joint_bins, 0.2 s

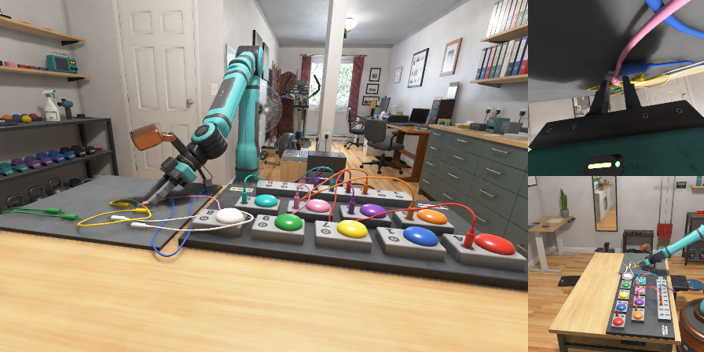R joints -12 -8 133 -74 31 98, 644 6 26, 70 -36 -62, 46 89 0, 24. Base. Camera 1115 511 289, -89 -35 -29, -38 92 3

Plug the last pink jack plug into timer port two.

128 128 128 128 128 128 9 128 128 128
